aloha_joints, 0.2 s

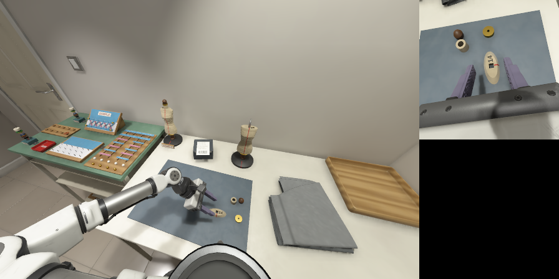R joints -98 94 111 131 54 54 81, 520 42 69, -3 -71 -71, -100 4 0, 52. Torso joints 656. Base. Head 9 40. Camera 254 13 657, 75 12 -65, 15 -99 0
[-1.702, 1.641, 1.942, 2.279, 0.934, 0.950, 1.411, 0.47, 0.656, 0.000, 0.000, 0.000, 0.155, 0.701]

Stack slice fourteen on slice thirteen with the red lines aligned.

[-1.693, 1.636, 1.952, 2.279, 0.944, 0.939, 1.407, 0.44, 0.656, 0.000, 0.000, 0.000, 0.155, 0.701]
